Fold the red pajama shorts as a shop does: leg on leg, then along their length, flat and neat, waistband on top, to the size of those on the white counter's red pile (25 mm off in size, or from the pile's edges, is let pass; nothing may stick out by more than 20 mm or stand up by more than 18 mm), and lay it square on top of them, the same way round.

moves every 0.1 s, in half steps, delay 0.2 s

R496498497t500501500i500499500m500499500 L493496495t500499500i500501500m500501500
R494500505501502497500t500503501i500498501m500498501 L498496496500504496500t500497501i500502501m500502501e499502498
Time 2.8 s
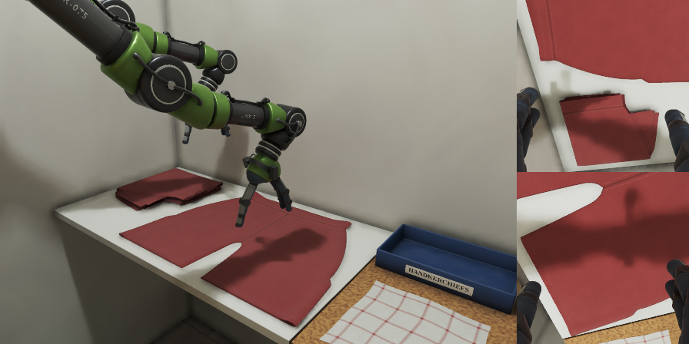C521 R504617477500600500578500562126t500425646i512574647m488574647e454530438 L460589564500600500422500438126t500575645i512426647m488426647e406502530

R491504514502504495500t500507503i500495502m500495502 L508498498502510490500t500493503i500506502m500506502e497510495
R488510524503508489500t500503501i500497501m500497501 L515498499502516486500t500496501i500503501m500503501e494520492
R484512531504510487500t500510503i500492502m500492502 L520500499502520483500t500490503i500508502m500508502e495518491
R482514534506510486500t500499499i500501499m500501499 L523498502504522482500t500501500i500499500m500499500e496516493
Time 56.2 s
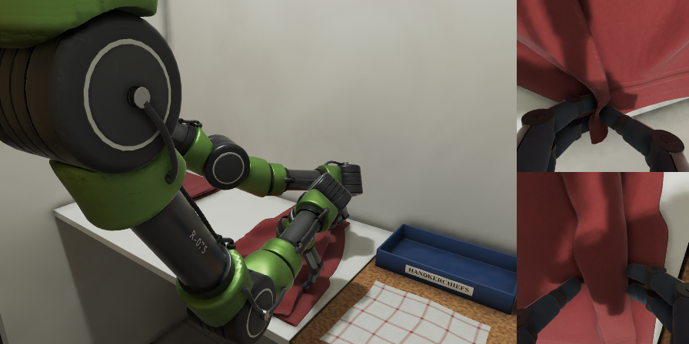C521 R522646451500600500587500451047t500469645i512532646m488532646e491600369 L558645526518589543445473579000t500505642i512491645m488490646e481575455

R504498494t500503500m500497500
R504500494t500506499i500495499m500495499
R504500495t500514496i500489497m500488497
R504500495t500502500i500499500m500498500
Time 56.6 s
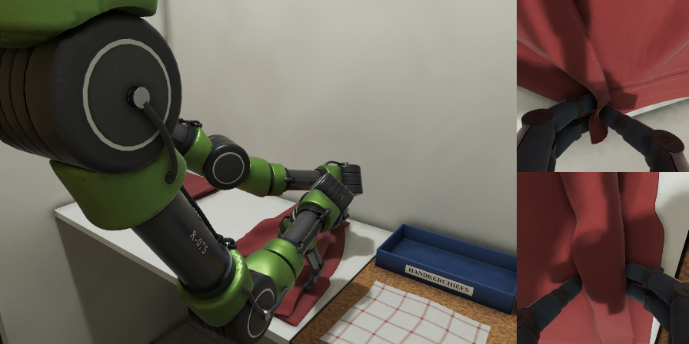C521 R523646450500600500587500451043t500470645i512530647m488531647e491600369 L558645526518589543445473579000t500505642i512491645m488490646e481575455

R504498495t500511497i500491498m500491498
R504498495t500520492i500483495m500484495
R504498495t500527487i500477492m500478492
R504496495t500521490i500481494m500482494
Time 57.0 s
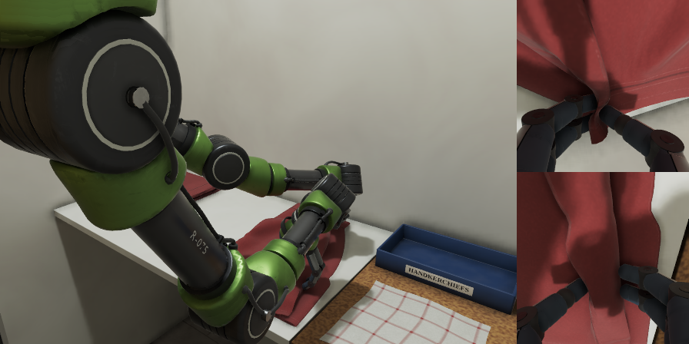C521 R524646450500600500587500451029t500478644i512524645m488524646e491600369 L558645526518589543445473579000t500505642i512491645m488490646e481575455

R504494495t500508498i500491498m500491498
R504490495t500502502i500496501m500496501
R504488495t500500503i500498501m500498502
R504488495t500499502
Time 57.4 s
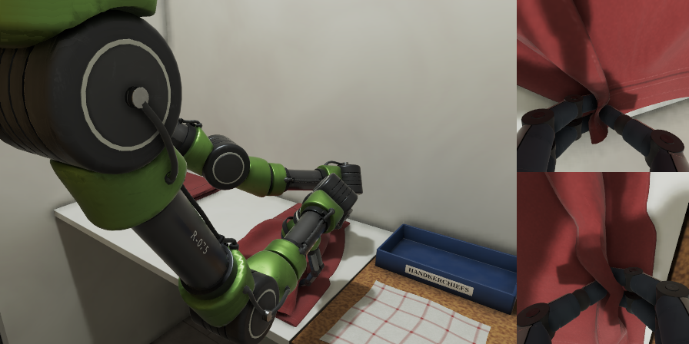C521 R525646449500600500587500451000t500496637i512509642m488509641e492600369 L558645526518589543445473579000t500505642i512491645m488490646e481575455

R504488494t500500502i500497500
R504488494t500500502i500498500m500498500
R504488494t500501501i500497500m500497500
R504488495t500507498i500493498m500493498
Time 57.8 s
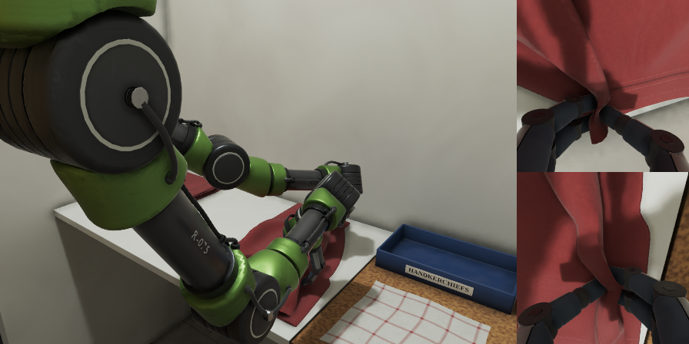C521 R525644449500600500587500451000t500494641i512509644m488509644e492599369 L558645526518589543445473579000t500505642i512491645m488490646e481575455

R504488495t500510496i500491497m500491497
Rt500514493i500487495m500488495
R503494496t500513493i500488495m500489495
Rt500510495i500490496m500491496
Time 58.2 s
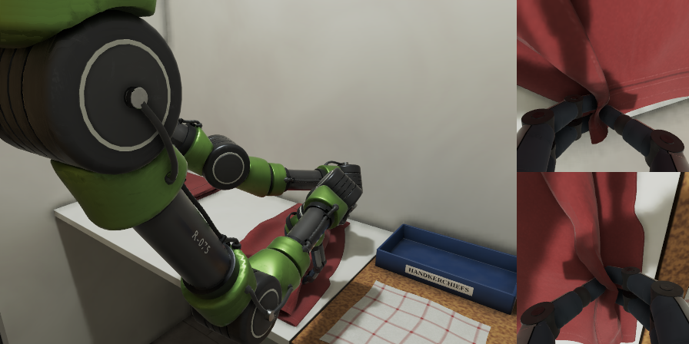C521 R526643448500600500587500451000t500495642i512508645m488508645e493599369 L558645526518589543445473579000t500505642i512491645m488490646e481575455

Rt500513493i500488495m500489495
Rt500521487i500481491m500482491
Rt500523485i500479489m500480490
Rt500523485
Rt500523485m500480490
hold
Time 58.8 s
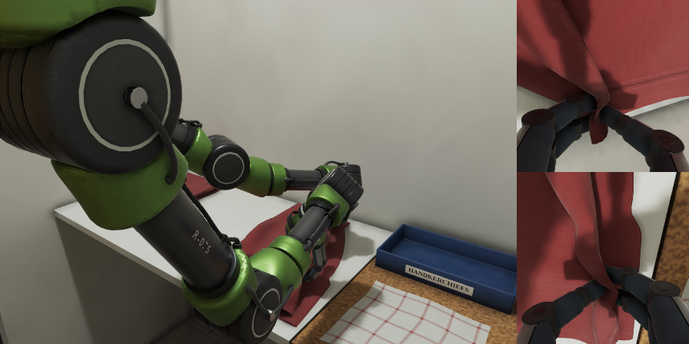C521 R527642448500600500587500451000t500495642i512507645m488506644e493599369 L558645526518589543445473579000t500505642i512491645m488490646e481575455

hold
R500498496504500503500
R502498495506500508500
R504498494511500512500
R504500494513500516500
R504500494515500517500
R505500493517500520500
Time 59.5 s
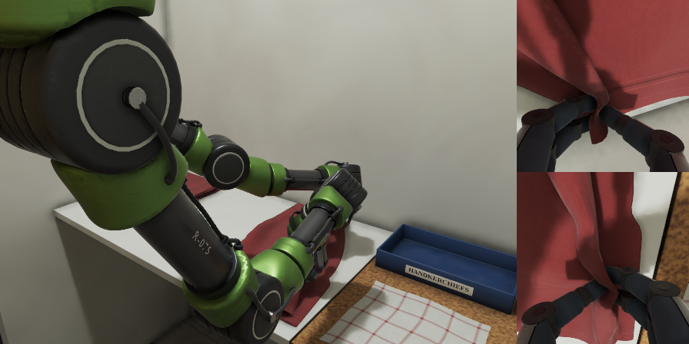C521 R527642448496600503587505451000t500495642i512507645m488506644e494599368 L558645526518589543445473579000t500505642i512491645m488490646e481575455

R506500495520500521500
R508500494521500523500
R507502492522500525500
R507502492522500525500
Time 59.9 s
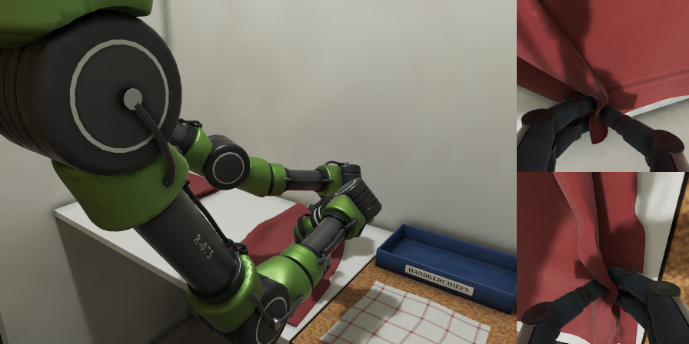C521 R528642447485598512586519452000t500496642i512506645m488506645e496600366 L558645526518589543445473579000t500505642i512491645m488490646e481575455

R507502492523500527500
R507502492523500527500
R509502491521502528500
R507504492521502528500t500523485m500480489
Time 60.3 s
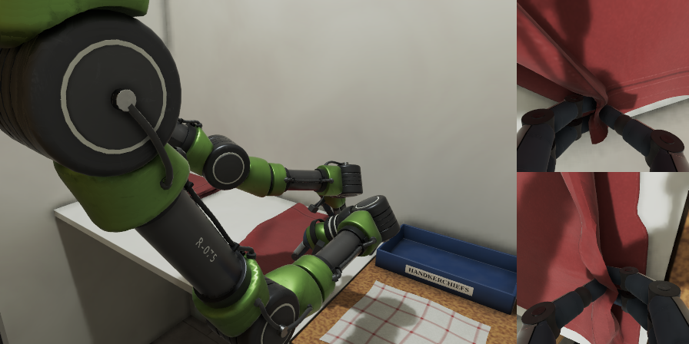C521 R529643447473594522583534455000t500496642i512506645m488506645e498600363 L558645526518589543445473579000t500505642i512491645m488490646e481575455

R507506492521502528500
R506506490521502528500
R506506490521502528500
R506506490520502526500
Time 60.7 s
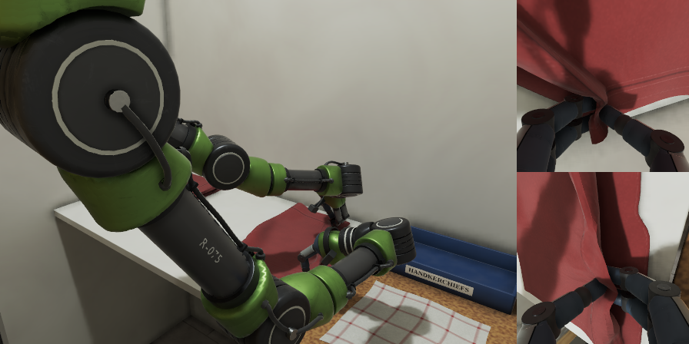C521 R530643446459585534575552460000t500496642i512506645m488506645e502599362 L558645526518589543445473579000t500505642i512491645m488490646e481575455

R505506493520502526500
R505506493519502524500
R505506493515502521500
R504506494515502520500
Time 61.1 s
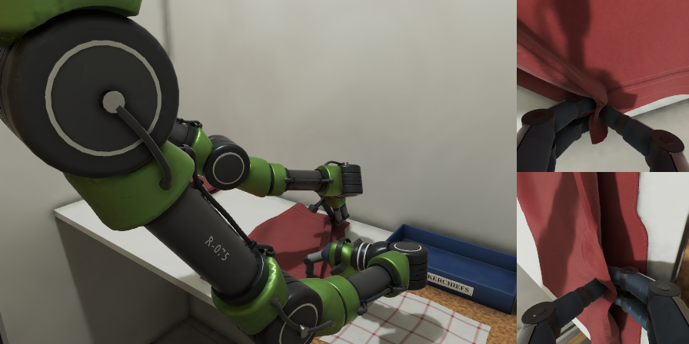C521 R531644445446571544564569467000t500496642i512506645m488507645e506597362 L558645526518589543445473579000t500505642i512491645m488490646e481575455

R502504495513502516500
R502502495512500514500
hold
hold
